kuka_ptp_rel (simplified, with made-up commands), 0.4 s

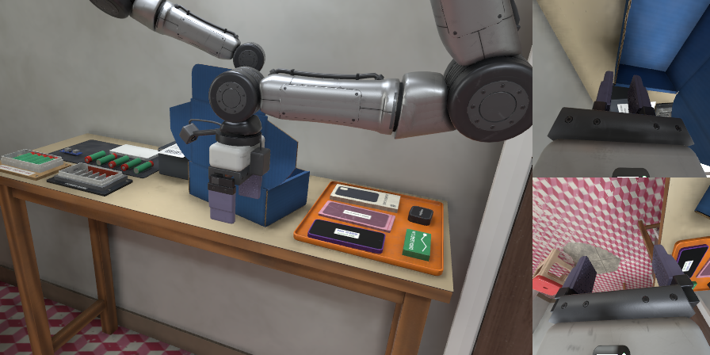R joints 17 31 -99 122 12 -89 7, 101 -79 950, 0 0 -100, 100 0 0, 89. L joints 56 20 -98 83 59 -68 -36, 456 65 964, -1 0 -100, -96 29 0, 26. Torso joints 622. Base. Camera -431 -326 1228, 87 33 -37, 37 -93 5

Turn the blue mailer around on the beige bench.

R: PTP_REL {A1 4.18, A2 10.43, A3 2.43, A4 -0.32, A5 4.97, A6 9.96, A7 -5.96}
L: PTP_REL {A1 -1.68, A2 -1.45, A3 -0.30, A4 -3.92, A5 -0.66, A6 2.02, A7 -1.46}
